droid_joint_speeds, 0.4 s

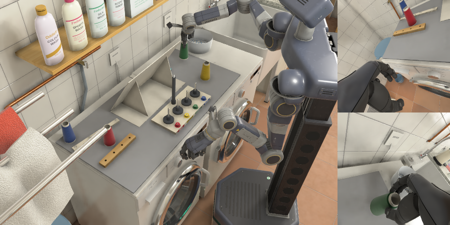R joints 56 96 -110 71 64 -78 103, 542 -498 142, 0 0 -100, 15 -99 0, 33, tips 15 23 124, 24 71 125, 6 71 125, -10 41 57, -21 41 52. L joints 2 2 12 130 -4 -94 5, 390 281 111, 0 0 -100, -94 -34 0, 51, tips 15 -14 124, 24 -80 125, 7 -80 125, -10 -40 66, -21 -39 60. Torso joints 636. Base. Camera 339 1181 1229, 12 -71 -70, -98 -17 0

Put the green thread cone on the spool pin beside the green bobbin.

[0.16, 0.16, 0.40, 0.87, -0.06, -0.38, 0.09, 0.81, -0.003, 0.000, 0.000, 0.000, 0.000, 0.000, 0.000, 0.000, 0.000, -0.002, 0.004, -0.003, 0.000, 0.000, 0.000, 0.00, 0.02, 0.00, 0.00, -0.01, -0.02, 0.00, 0.48, 0.000, 0.000, 0.000, 0.000, 0.000, 0.000, 0.000, 0.000, 0.000, 0.000, 0.000, 0.000, 0.000, 0.000, 0.000, -0.005, 0.000, 0.000, 0.000]
